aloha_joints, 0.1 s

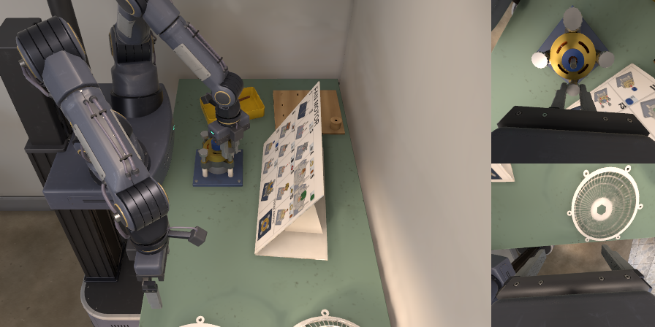R joints 21 1 -37 101 -11 62 -53, 231 -542 256, 0 0 -100, 0 -100 0, 110. L joints -71 58 -40 106 29 42 147, 353 -59 116, 0 0 -100, 77 64 0, 24. Torso joints 580. Base. Camera 402 -1026 1086, 0 69 -73, 100 0 0
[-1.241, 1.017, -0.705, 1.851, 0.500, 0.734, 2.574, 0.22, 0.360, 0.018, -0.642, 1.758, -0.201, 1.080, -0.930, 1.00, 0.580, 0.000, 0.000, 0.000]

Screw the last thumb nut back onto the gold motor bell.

[-1.175, 0.971, -0.610, 1.854, 0.367, 0.701, 2.254, 0.00, 0.359, 0.017, -0.641, 1.759, -0.202, 1.080, -0.929, 1.00, 0.580, 0.000, 0.000, 0.000]
